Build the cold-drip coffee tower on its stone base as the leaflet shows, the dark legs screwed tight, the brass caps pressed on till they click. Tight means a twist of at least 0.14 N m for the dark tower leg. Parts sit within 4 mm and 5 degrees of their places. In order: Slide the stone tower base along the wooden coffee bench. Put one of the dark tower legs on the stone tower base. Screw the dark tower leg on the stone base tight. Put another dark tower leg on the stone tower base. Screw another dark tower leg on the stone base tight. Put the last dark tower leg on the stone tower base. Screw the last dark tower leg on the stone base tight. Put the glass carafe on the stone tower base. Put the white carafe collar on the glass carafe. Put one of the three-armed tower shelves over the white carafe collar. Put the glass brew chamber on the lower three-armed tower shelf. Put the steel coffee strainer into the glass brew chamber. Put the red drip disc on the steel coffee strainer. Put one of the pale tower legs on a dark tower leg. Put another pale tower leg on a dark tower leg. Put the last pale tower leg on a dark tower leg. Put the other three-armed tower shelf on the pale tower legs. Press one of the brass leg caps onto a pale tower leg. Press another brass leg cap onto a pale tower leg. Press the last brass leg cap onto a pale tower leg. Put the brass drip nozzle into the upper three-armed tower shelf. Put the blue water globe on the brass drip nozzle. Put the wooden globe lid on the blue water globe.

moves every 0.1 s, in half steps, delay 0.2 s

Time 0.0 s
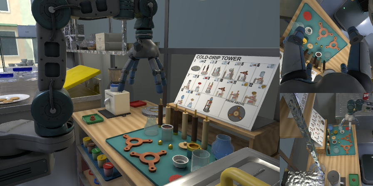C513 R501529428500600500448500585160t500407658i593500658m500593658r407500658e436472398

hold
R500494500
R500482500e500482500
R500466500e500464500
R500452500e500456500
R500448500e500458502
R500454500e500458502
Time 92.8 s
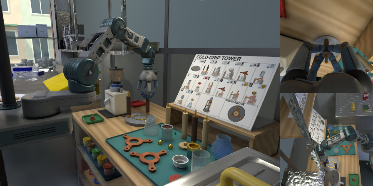C513 R510568545500600500485500401019t500481656i518500656m500519656r481500656e466473496

R498498502500464500500t500497500i503500500m500503500r497500500
R498498502500422500500t500495500i505500500m500505500r495500500
R500498500500396500500t500489501i511500500m500510500r489500501e507508489
R500500500500384500500t500491501i512500500m500511500r491500501
R502500498500382500500t500494501i508500500m500507501
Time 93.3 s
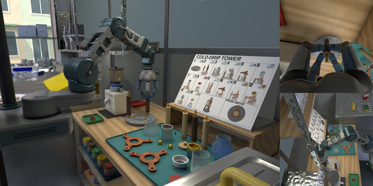C513 R510568545500600500514500401027t500477656i523500657m500523657r477500656e466474495

R500500500500380500500i503500500
R500500500500380500500r499500500
R500500498500380500500t500499500
R500500500500382500500
R500500500500382500500
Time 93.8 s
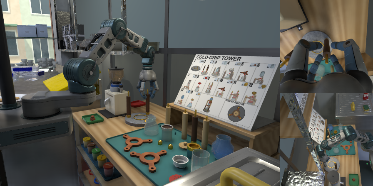C513 R510568545500600500598500479044t500469657i532500657m500532658r469500657e467475494

R502500500500380500500e507512491
R500500500500380500500
R500500500500382500500
R500498502500380500500
R500500500498380500500
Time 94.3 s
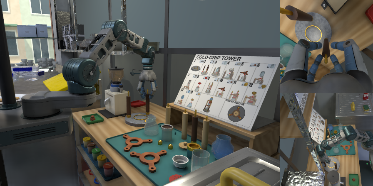C513 R510568545500600500563500578044t500468657i532500657m500532658r469500657e468477492

R500500498498382500500t500504500i496500500m500495500r505500500
R500500500500382500500
R500500500500380500500t500504500m500495500
R500500500500380500500t500503500i496500500m500496500r503500500e503514492
R498500500500380500500t500502499i497500499m500496498r504500499
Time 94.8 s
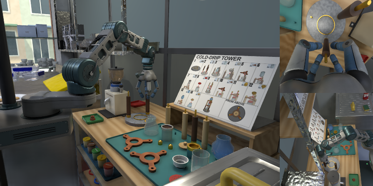C513 R510568545500600500469500595037t500472657i529500657m500528658r473500657e469479491

R500500498500380500500t500507497i488500496m500487495r512500495
R500500500500382500500t500501500i498500499m500496499r503500499
R500500502500392500500t500506498i490500496m500489496r510500496
R500500500500406500500t500505502i505500502m500506502r495500502
R500502498500442500500t500501499i497500499m500497499r503500499
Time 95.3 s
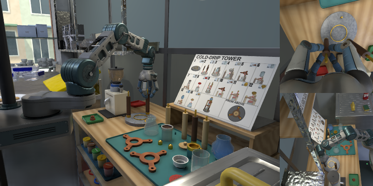C513 R510568545500600500400500506024t500477656i522500655m500520655r480500655e469481490

R500502500500486500500t500507496i485500493m500486493r513500493
R500504500500538500500t500514491i474500486m500474485r525500486
R500502500500578500500t500510495i483500492m500483491r517500491
R500502500500602500500
R500502500500614500500t500510495i481500490m500481490r519500490e500498500
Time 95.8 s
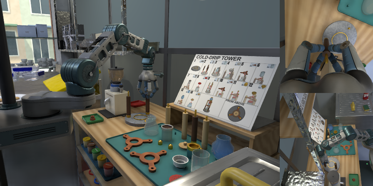C513 R510568545500600500400500510019t500480655i520500654m500518655r482500654e470481490

R500502500500620500500t500512494i478500488m500478488r521500488
R500502500500620500500t500513493i477500486m500477486r523500486
R500502500500620500500
R498502500500620500500
R498502500500620500500
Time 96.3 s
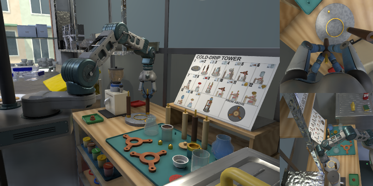C513 R510568545500600500452500588019t500480654i519500654m500518655r482500654e469479491

R498502500498618500500e499500506
R498500500498618500500
R498500500500620500500
R498502500500620500500i478499487r523499486
R498500500500618500500t500512494i478499487r523499486
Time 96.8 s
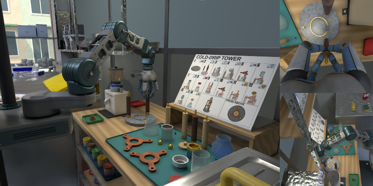C513 R510568545500600500566500575019t500480654i519500654m500518655r482500654e469477492

R498500502500618500500i477499487r523499486
R498502502502620500500i477499487r523499486
R498502502502620500500i477498487r523498486
R498500502500620500500i477498487r523498486e498498504
R498500502500620500500i477498487r523498486
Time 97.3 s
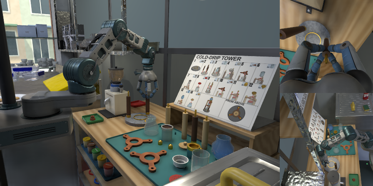C513 R510568545500600500599500485019t500480654i519500654m500518655r482500654e468475494

R498502502502618500500i477498487r523498486
R498502504502618500500i477498486r523498486
R498500504500618500500i477498486m500477486r523498486
R500502504500610500500i477498486r523498486
R500500504500594500500t500509496i482498490m500482490r518498490
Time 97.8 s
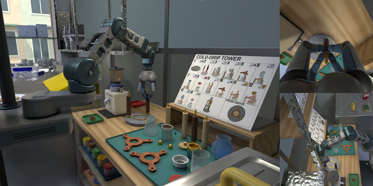C513 R510568545500600500531500405019t500480654i519500654m500518655r482500654e467474495

R500500502500556500500t500503499i494499497m500494497r506499497
R500498502500520500500t500499500i501500500m500501500r499500500
Rt500497500i503500500m500503500r497500500
Rt500495500i505500500m500505500r495500500
R500500502
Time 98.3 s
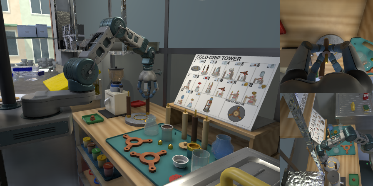C513 R510568545500600500476500403023t500478655i522500655m500520655r480500655e466473497

Rt500498500
R502500500500494500500t500498501i503500501m500504501r496500501
R502498498500462500500t500496502i504500502m500506502r494500502
R500498498500424500500t500495502i505500502m500506502r494500502e505504487
R500498500502398500500m500505502r495500502
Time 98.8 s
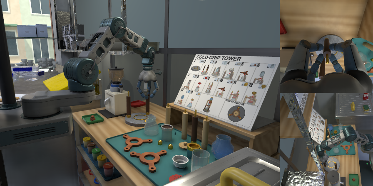C513 R510568545500600500487500401033t500473656i527500655m500526656r474500655e466473497

R500498500502386500500t500497501i503500501m500503501
R500500500500380500500r498500501
R500500500500380500500
R500500500500380500500m500501500
R500500500500382500500r499500500
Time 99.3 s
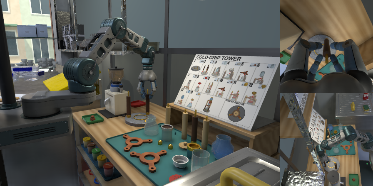C513 R510568545500600500572500430042t500469657i531500657m500530657r470500657e467475494

R500500500500382500500
R500500500500380500500e505512491
R500500500500380500500
R500500498500380500500
R500500500500380500500
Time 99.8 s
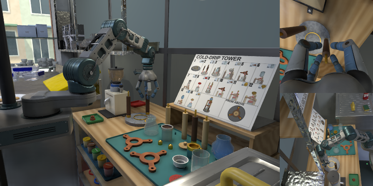C513 R510568545500600500594500533043t500469657i531500657m500531657r469500657e468477492

R500500500500382500500
R500500500500382500500
R500500500500380500500t500505500i496500500m500495500r505500500
R500500500500380500500
R500500500500380498500t500505500m500495500e501510494
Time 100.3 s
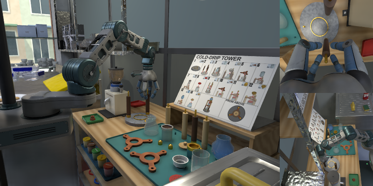C513 R510568545500600500513500599043t500469657i531500657m500531657r469500657e469478491

R500500500500382498500t500502499i497500499m500497499r503500499
R500500500500382500500t500507497i489500496m500489496r511500496
R500500500500380500500t500502499i498500499m500497499r503500499
R500500500500382500500t500505498i493500497m500492497r508500497
R500498500500390500500t500506502i505500502m500500502r500500502
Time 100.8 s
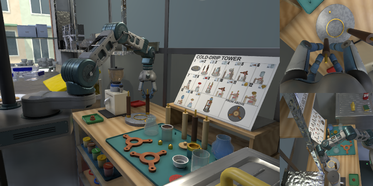C513 R510568545500600500417500556026t500477656i523500655m500522656r478500656e469480490

R500500500500406500500
R500502500500444500500t500499500i498500500m500498500r502500500
R498504500500486500500t500506494i485500493m500484491r514500492
R498504500500536498500t500513490i473500486m500474484r524500485e498504498
R500502500500576498500i479500489m500477486r521500488
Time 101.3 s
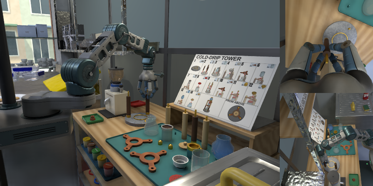C513 R510568545500600500402499482022t500479657i524500656m500521657r480500656e470481490

R500500500500602500500t500510495i484500492m500483490r515500492
R500500500500616500500t500511494i482500490m500480488r518500490
R500500500500620500500t500513493i479500488m500477486r521500488
R500500500500620500500t500514492i478500487m500476485r522500487
R500500500500620500500
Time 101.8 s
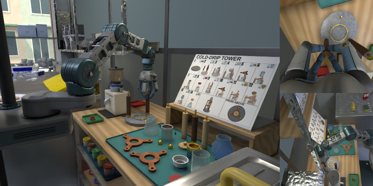C513 R510569545500600500419500559019t500480655i520500654m500518655r482500655e469480490

R498500500500620500500e498498500
R498500500500620500500i478500488
R498500500500618500500
R498500500500620500500
R498500500500620500500
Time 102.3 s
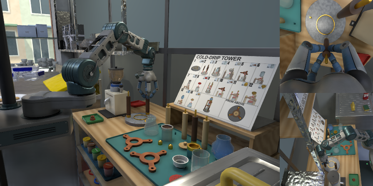C513 R510569545500600500527500596018t500481655i519500654m500518655r482500655e469478491

R498500500500618500500
R498500502500618502500
R498500502500620502500
R498500502500620500500e498496502
R498500502500620500500
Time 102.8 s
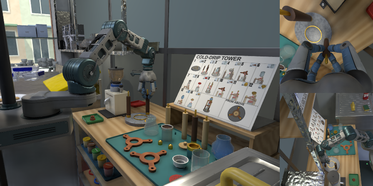C513 R510569545500600500596500529018t500481655i519500654m500518655r482500655e468476493

R498500502500620500500m500475484r521500488
R498500502500620500500
R498500502500618500500
R498500502500618500500
R500500504500618500500
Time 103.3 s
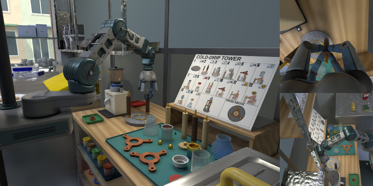C513 R510569545500600500569500427018t500481655i519500654m500518655r482500655e467475495

R500500502500610498500e496498502
R500500502500594498500t500511494i484500491m499481488r516500491
R500498502502556500500t500504498i494500497m500493496r505500497
R500496502502514500500t500499500i501500500m500501500r499500500
R500496502500464500500t500497500i503500500m500503500r497500500
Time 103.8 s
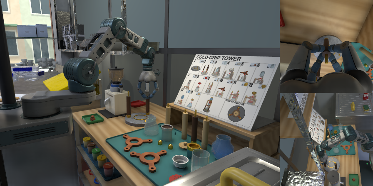C513 R510569545500600500477500403019t500480655i520500655m500519655r482500655e467474496

R500496502500424500500t500495500i505500500m500505500r495500500
R500498502500398500500t500491501i508500501m500509501r490500501
R502498498500384500500t500492502i508500502m500510501r491500502
R500500498500380500500m500508502r493500502
R500500500500380500500m500504501
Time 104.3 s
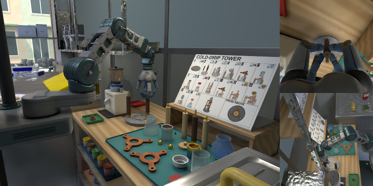C513 R510568545500600500534500406034t500473655i526500655m500526656r474500655e467474495

R500500500500380500500t500499501i502500501m500501501r498500501
R500500500500382500500t500499501
R500500500500382500500e507514489
R500500500500380500500r499500500
R502500498500380500500
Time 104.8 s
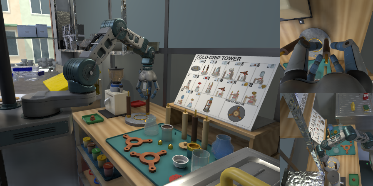C513 R510568545500600500599500489044t500469657i531500657m500532657r469500657e468476493

R500500500500380500500
R500500500500380500500
R500500500500382500500
R500500500498382500500
R498500500498380500500t500505500i496500500m500495500r505500500
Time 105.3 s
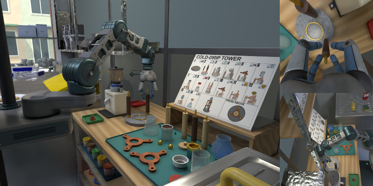C513 R510568545500600501554499584044t500469658i531500657m500532657r469500657e469478491

R500500500500380500500
R502500498500382500500t500505500i496500500m500495500
R500500500500380500500t500502499i498500499m500497499r502500499e504512496
R498500502500380500500t500507497i490500496m500489496r510500496
R500500500500382500500t500502499i497500499m500497499r503500499
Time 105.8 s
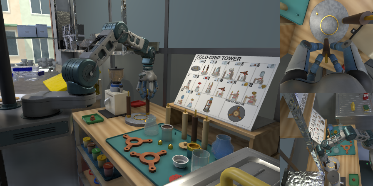C513 R510568545500600500449500586034t500474658i528500657m500527657r473500657e469480490

R500500500500382500500t500505498i492500497m500492497r508500497
R500500500500390500500t500506502i495500502m500500502r505500502
R500500498502406500500i493500502r506500502
R500500500502444500500t500499500i501500500m500500501r499500500
R498500500500480500500t500505495i489500493m500485493r511500493
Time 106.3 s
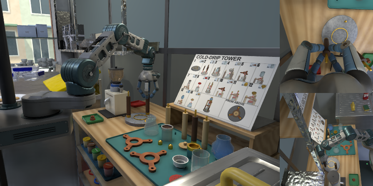C513 R510568545500600500400500490022t500480658i521500657m500522657r480500657e470481490

Rt500513490i478500485m500474484r523500484
Rt500510494i482500490m500481489r518500490
R500498500i485500491m500484490r515500491
Rm500484491
R500496500
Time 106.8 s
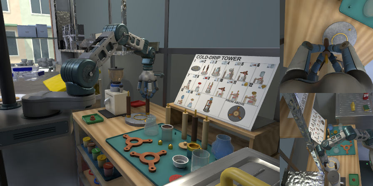C513 R510569545500600500402500481019t500480655i520500655m500519655r482500655e470481490

Rt500508496
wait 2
R500498502500536500500
R500500502500574500500e500502500
R500500500500598498500t500509495i483501491m500483490r516501491
R500500500500608500500t500511494i480501489m500480488r519501489
R500500500500612500500t500513493i478501487m500477486r522501487
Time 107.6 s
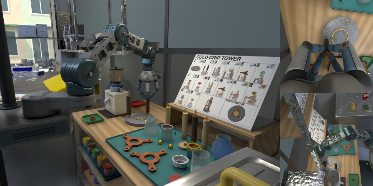C513 R510569545500600500407500536019t500480655i520500655m500518655r482500655e470481490

R498500500500612500500t500514493i476501486m500476485r523501486
R498498500500612500500
R498498500500610500500
R498500500500610500500e500500502
R498500500500612502500
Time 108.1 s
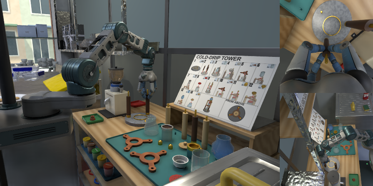C513 R510569545500600500473500596018t500481655i519500655m500518655r482500655e469479491

R498498500500612502500
R498500502500612500500
R498500502500612500500
R498498502500612500500
R498498502500610500500
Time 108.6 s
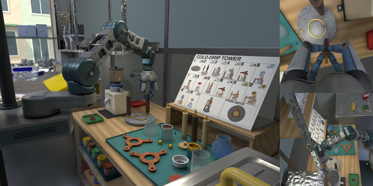C513 R510569545500600500577500564018t500481655i519500655m500518655r482500655e469478492

R498498502500610500500
R498498502500612500500
R498498502502612500500e498496500
R498498502502612500500
R498498502500612500500
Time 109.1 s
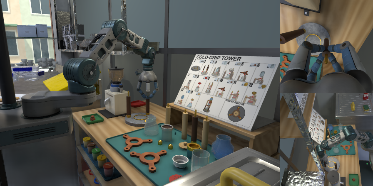C513 R510569545500600500595500467018t500481655i519500655m500518655r482500655e468476493

R498500502500612500500
R498500504500612500500
R498500502500604500500t500513493i477501486r524501485
R498500502500594500500
R498500502500578498500
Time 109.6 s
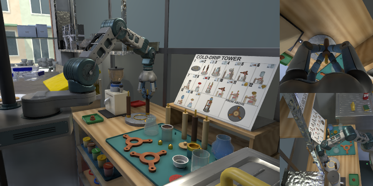C513 R510569545500600500525500403019t500481655i519500655m500519655r482500655e467474495

R500500502500562498500e500502500
R500500502500544500500
R500500502502530500500
R500500502500520500500
R500500502500514500500t500512494i476501485m500474484r523501486
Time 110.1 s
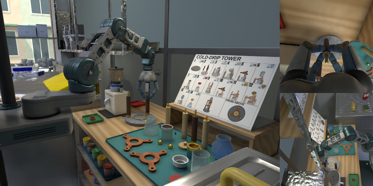C513 R510569545500600500484500401019t500481654i520500655m500519655r482500654e467474496

R500500502500510500500
Ri475501485r523501486
Ri475501485r523501486
R500500502500502500500i475501485r523501486
Ri475501485r523501486
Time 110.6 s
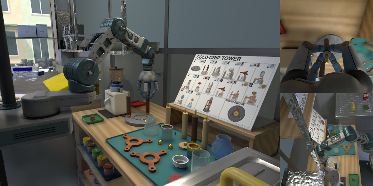C513 R510569545500600500477500403019t500481654i520500655m500519655r482500654e467474496

Ri475501485r523501486
Rt500514493i472501482m500471481r526501483
R500500502502504500500t500516492i470501480m500469479r528501481
R500500502502506500500i469502480m500469478r528502481
R500500502500508500500i469502479r528502481
R500500502500510500500i469502479r528502481
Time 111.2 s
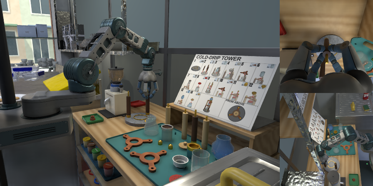C513 R510569545500600500474500404018t500481655i520500655m500519655r483500654e467474496

R500500502500510500500i469502479r528502481
R500498502500510500500i470502479r528502481
R500498502500508500500i470502479r528502481
Ri470502479r528502481
Ri470502480r528502481
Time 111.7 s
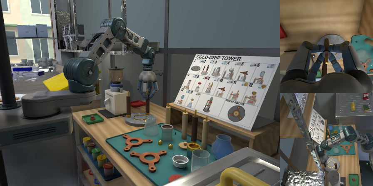C513 R510569545500600500467500406018t500481655i520500655m500518655r483500654e467474496

R500498502500502500500i470502480r528502481
Ri470502480r528502481
Ri470502480r528502481
Rt500512494i476502486m500476485r522502487
Rt500504498i492501496m500491496r508501496
R500496502t500499500i501500500m500501500r499500500
Rt500497500i503500500m500503500r497500500
R500496502t500495500i504500500m500505500r495500500
R500486500
R502470498
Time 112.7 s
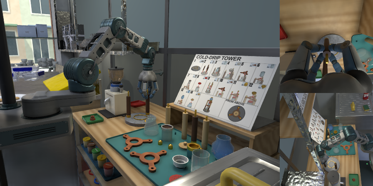C513 R510568545500600500466500406025t500478655i523500655m500522655r480500655e466474496

R504444496500498500500t500498501i502500500m500503500r497500501
R505422489500490500500t500496501i504500501m500504501r495500501
R513410473500472500500t500495502i505500502m500505502r494500502
R525410451500452500500m500504502r494500502
R537424432500434500500t500497501m500503501
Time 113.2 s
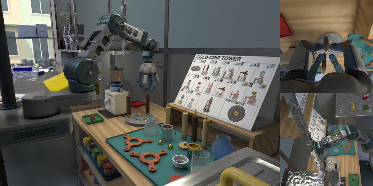C513 R511552543500600500475500403036t500472656i527500656m500527656r474500656e464469491

R542442421498420500500i502500501
R544462415498412500500
R544476413498410502500i501500500
R546486413500410502500t500503499i495500498m500495498r505500498
R546492415500412500500t500499500i499500500m500501500r499500500
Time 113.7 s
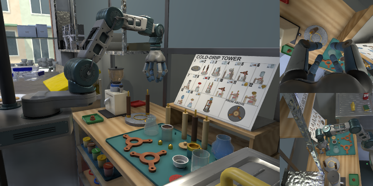C513 R523538520500600500553500415041t500469657i530500657m500530657r470500657e466465477

R546498413500410500500t500503499i494500498m500494498r506500498
R544502413498410500500t500507498i489500496m500489496r511500496
R546508413500410500500t500510496i484500493m500484494r516500494e523512449
R546510415500410500500t500497501i504500502m500504502r496500502e525514449
R546514413500410500500t500494503i510500504m500510504e526514453
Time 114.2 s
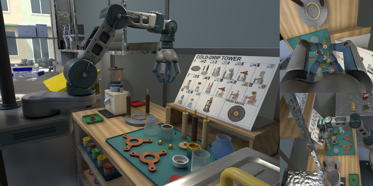C513 R535538499500600500597500474024t500476655i520500653m500520653r480500653e472467464

R544518415500410500500r488500505e524516455
R544522415500410498500
R546524413500412498500
R546526413500412500500
R544532415500412500500
